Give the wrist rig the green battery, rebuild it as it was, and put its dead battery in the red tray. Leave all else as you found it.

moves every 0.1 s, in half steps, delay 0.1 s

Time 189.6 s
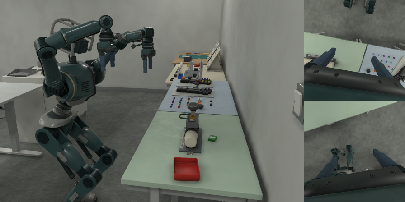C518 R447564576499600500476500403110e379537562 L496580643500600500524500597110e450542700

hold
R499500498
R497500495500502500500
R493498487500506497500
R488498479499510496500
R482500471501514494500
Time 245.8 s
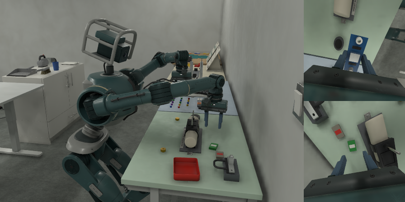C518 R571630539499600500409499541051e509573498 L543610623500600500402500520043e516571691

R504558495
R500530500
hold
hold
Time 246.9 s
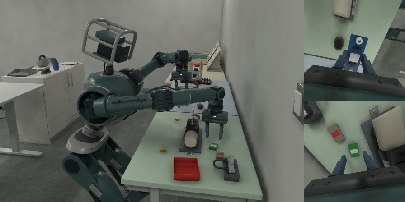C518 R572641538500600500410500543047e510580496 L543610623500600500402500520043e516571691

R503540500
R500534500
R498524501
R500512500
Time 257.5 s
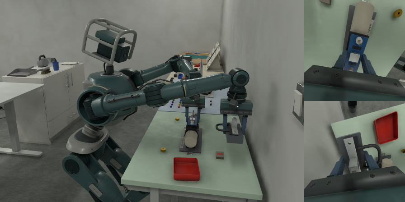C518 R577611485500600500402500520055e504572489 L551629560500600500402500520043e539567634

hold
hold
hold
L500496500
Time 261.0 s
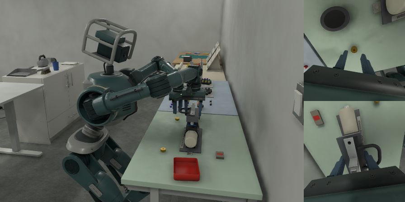C518 R550620560500600500402500521055e506566499 L539640627500600500432500427040e513578697

R500512500 L501544502500502500500
R500520500 L500544500
R498522501 L500536500
R498520501e502504499 L500526500
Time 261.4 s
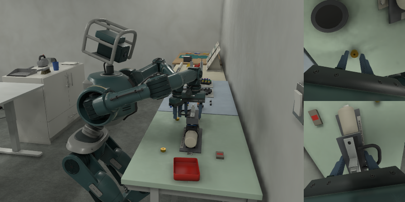C518 R550623560500600500402500521055e507567499 L539650627500600500431500428034e514581696

R500520500e500502500 L500514500
R500518500
R500512500
hold
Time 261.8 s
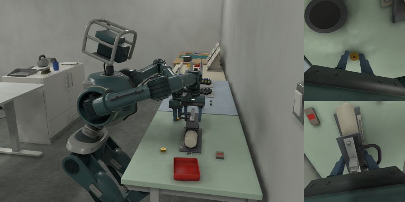C518 R550627560500600500402500521055e507568499 L539652627500600500431500428034e515582696

hold
L500500500500500500466
hold
hold
hold
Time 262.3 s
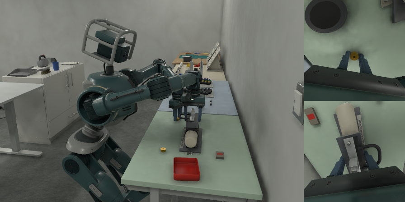C518 R550627560500600500402500521055e507568499 L539652627500600500431500428023e515582696

hold
hold
L500496500
L500476500500496500500
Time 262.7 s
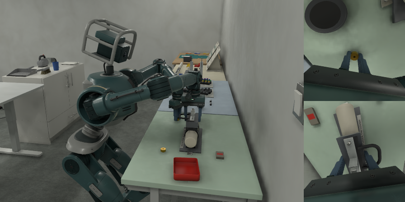C518 R550627560500600500402500521055e507568499 L539652627500600500431500428022e515582696

L500452500500492500500
L500428500500482500500e488474501
L500410500500472500500
L500402500501466502500
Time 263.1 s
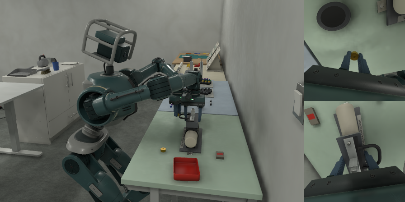C518 R550627560500600500402500521055e507568499 L539643627500600499436500423022e513579697

L500402500501466502500
L500404500500466500500
L500410500500468500500e491462491
L500428500500476500500
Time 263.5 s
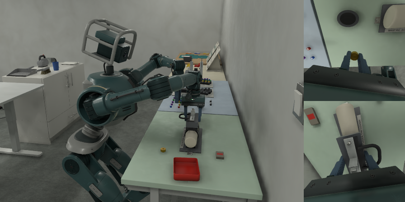C518 R550627560500600500402500521055e507568499 L539622627500600500458500409022e511573696

L500450500500484500500
L500476500501492502500
hold
L500500500500500500500
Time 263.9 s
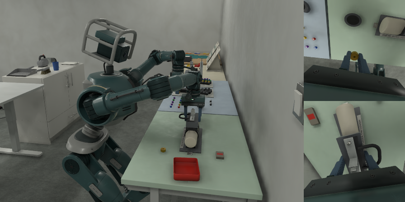C518 R550627560500600500402500521055e507568499 L539610627500600500470500405022e510568695

hold
R500502500500500500513
hold
hold
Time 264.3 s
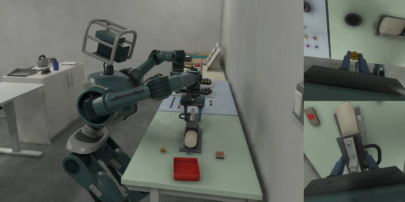C518 R550627560500600500402500521055e507568499 L539610627500600500470500405022e510568695

hold
hold
hold
hold
hold
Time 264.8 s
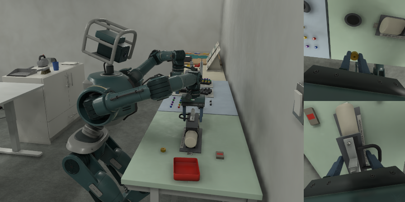C518 R550628560500600499402500521068e507568499 L539610627500600500470500405022e510568695

R500496500 L502500499500494500500
R500474500 L502500499500466500500
R500448500 L500500500500434500500
R500426500 L498500501500420500500
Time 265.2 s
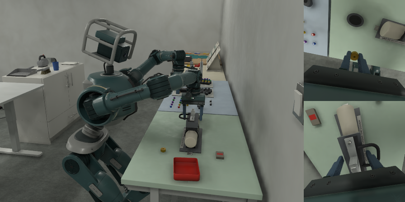C518 R550624560500600500402500521068e507568499 L539610627500600500487500401022e510567695

R497416500500498500500 L500500500500418500500e492486499
R489418491501494502500 L500500500500418500500
R476434480500490500472 L501498494500422500500
R455476461500480500500 L506498474500444500500
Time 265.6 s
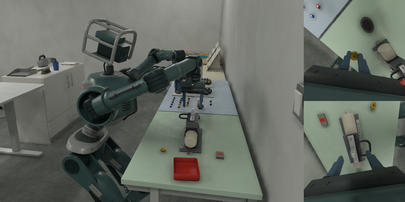C518 R548607559500600500402500518068e504561500 L539610627500600500546500411022e509565695

R434518446500470500500 L514494448500464500500
R429546438500466500500 L519492420500470500500
R428552441500466500500 L525490404500466500500e542442414
R430556444500466503500 L526490395499464498500
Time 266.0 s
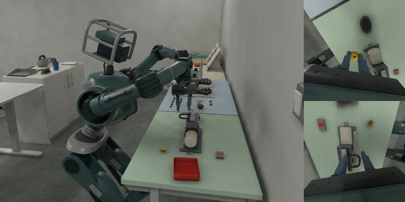C518 R535611548501600500400501496040e497562486 L542609614500600500570501428022e514558686

R433558444500468503500e457532433 L526488395499462498500
R434562446500468500500e452534436 L526488395499462498500
R436564448500468500500e450538440 L526490395499464498500
R443570452498470501500e456542448 L528492394499464498500
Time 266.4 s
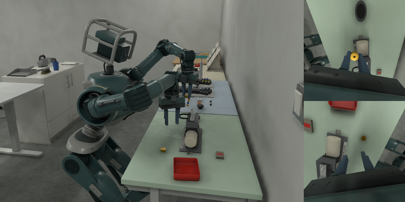C518 R519626534501600500405501469040e485571467 L549606589500600500589500453022e523547659

R453574462498476501500e464540460 L526498403498464501500
R471566477498486501500 L521524426498472501500
R489550491500494500500 L512548455499484498500
R499528498 L506550481499494498500
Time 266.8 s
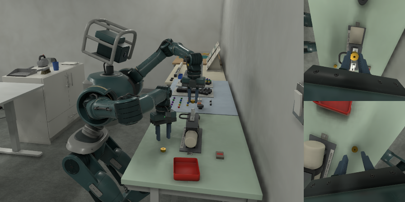C518 R512639529500600500409500458040e480579461 L553611572500600500596500473022e527547642

L502536496
L500518500
hold
R500500500
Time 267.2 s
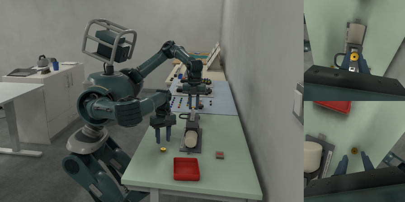C518 R512641529500600500409500458040e480580461 L553616571500600500596500473022e528548641

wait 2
L500502500500498500500
L501504502
L501512502
L500518500
L500514500
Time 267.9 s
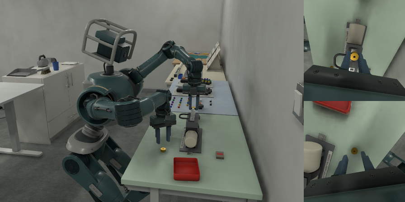C518 R512641529500600500409500458040e480580461 L553617572500600500597500474022e529549641

hold
L500502500
hold
R500502500500498500494 L500502500500508500500
R500506500500484500500 L500502500500546500500
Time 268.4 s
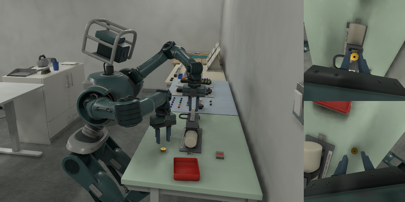C518 R512641529500600500409500458040e480580461 L553618572500600500596500474022e529549641

R500514500498472501500 L500502500500588500500
R500530500498470501500 L500502500500610500500
R500544500500476500500 L500502500500614500500
R500546500 L500502500500614500500e515522507
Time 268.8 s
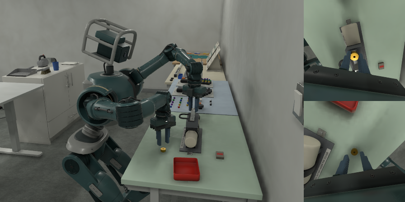C518 R512644529500600500417500444034e481582461 L553618572500600500570500428022e532553643

R500538500500496500500 L502502499500614500500
R500522500 L502502499500614500500
R502508499500500500466 L502500499500614500500
L502500499500614500500
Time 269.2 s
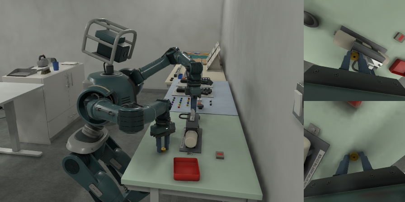C518 R511652529500600500421500439034e482586461 L553619572500600500493500400022e535559644

L502500499500612500500
L502500499502612499500e507518500
L502500499502614499500
L500500497500614500500
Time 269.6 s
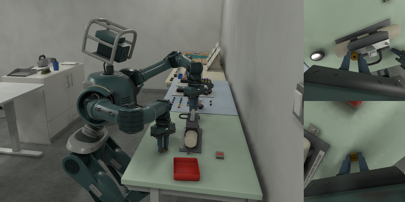C518 R512652529500600500421500439022e482586461 L553619572500600500415500447022e538565645

R500496500 L500500497500612500500
R500478500 L500500497500612500500e507516500
R500456497500498500500 L500500497500606500510
R502436489500494500500 L499500498500568500509
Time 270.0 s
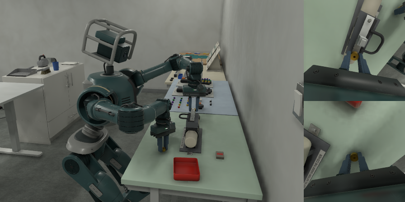C518 R512650529500600500421500439022e482585461 L553619572500600500401500516022e539568645

R505424477500488500500 L500500500500526500500
R509420461500478500500e461468486
R513424449498472501500 L497500500
R515426442498470501500 L487500492
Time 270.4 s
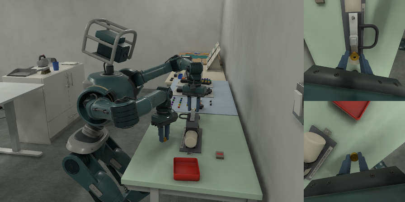C518 R513635524500600500427500432022e476579459 L553619572500600500411500546032e540570645

R514428441500468500500 L475498486
R513430442500468500500 L470498492
R513432446498470501500 L467500502
R510444459498474501500 L462500515
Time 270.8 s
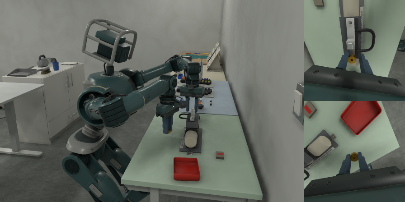C518 R516619512500600501445501417022e467577455 L550619569501600499411501545033e540569644

R505460472497476500500 L470500531
R505482487497458500500 L493500535
R504496495500436500500e500502500 L511500536
R503502500498424501500 L522500534
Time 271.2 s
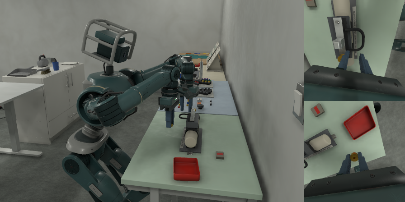C518 R518610505500600500466500406022e466576455 L544619573500600499411500546031e539569648

R501500502498422501500 L524500527
R501502502498420501500 L530500515
R500502500500426500500 L538500502
R502502499500454500500 L538500485
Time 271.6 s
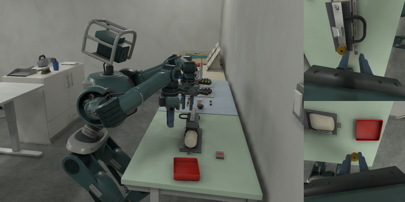C518 R518610505500600500523500403022e467578455 L547619579499600500411499546030e538570653

R502502496500484500500e497496500 L528500470e503494473
L509500464
L491500460
L479500464
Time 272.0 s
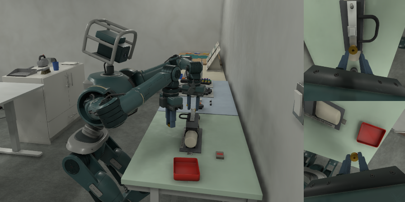C518 R518611505500600500542500409022e467578455 L554619576500600500410500544032e539569649

L476500473
R498498501 L471500487
L466500500
L462500515
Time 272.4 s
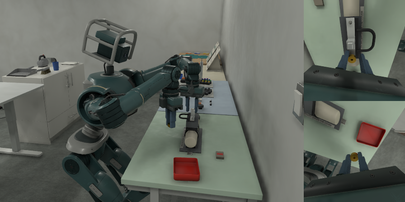C518 R518611505500600500542500409022e466578455 L550619569501600499411501545033e540569644

R497498502500498500500 L472502530
L493502535
L510502537
L521502536
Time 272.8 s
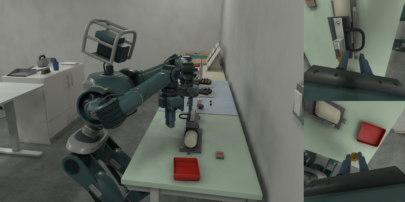C518 R518611505500600500543500410022e466578455 L544619573500600499411500547031e539569648

R503500500 L525502529
L529502513
L538502502
L538502485
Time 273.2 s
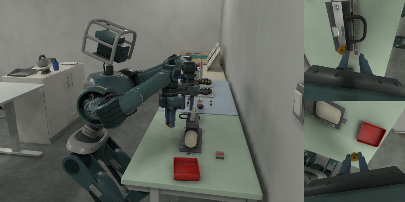C518 R518611505500600500543500410022e466578455 L547619579499600500411499546030e538570653

L528502470
L512500462
L501500457497494500500
L497500472500454500500e498484477
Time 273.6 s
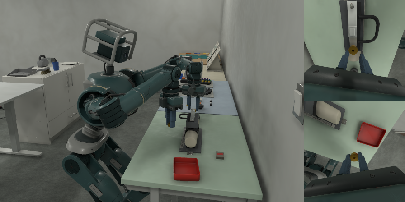C518 R518611505500600500543500410022e466578455 L553619574500600500410500544031e540570646

L501500492500412500500
L502500499499392498500
L500500500499388498500
L500500500500386500500
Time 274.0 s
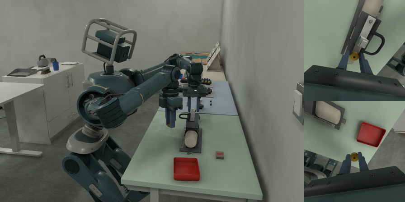C518 R518611505500600500543500410022e466578455 L553619572500600500400500493031e539567645

L500500500498386501500e488476501
L501500502499388498500
L500500500499388498500
L500500500500386500500
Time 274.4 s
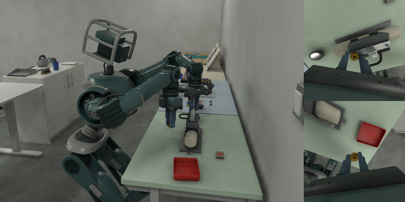C518 R518611505500600500543500410022e466578455 L553619572500600500447500415031e536561645

L500500500500386500500
L500500500500388500500e487472495
L500500500500388500500
L500498500500386500500
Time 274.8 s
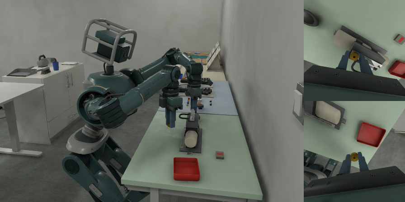C518 R518611505500600500543500410022e466577455 L553619572500600500527500404031e534556643

L500500500500386500500
L500500500499388498500
L500500500499396498500
L498500501500432500500e485480493
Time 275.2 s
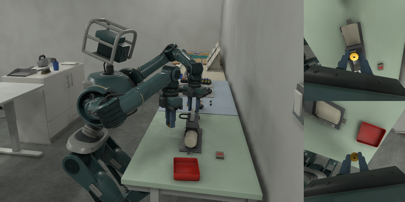C518 R518611505500600500543500410022e466577455 L553619572500600500584500446031e531552642

L500500500
hold
hold
L500500500500500500485
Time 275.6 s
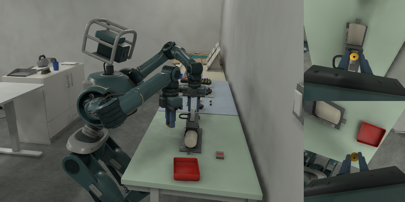C518 R518611505500600500543500410022e466578455 L553619572500600500596500474031e529550641

hold
hold
hold
L500500500500508500500
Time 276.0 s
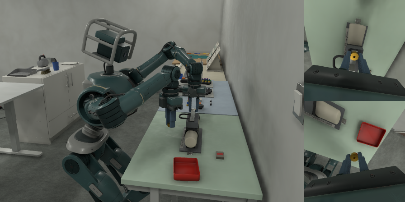C518 R518611505500600500543500410022e466578455 L553619572500600500597500474022e529550641

L500500500500546500492
L500500500500586500500
L500500500500606500500
L500500500500610500500
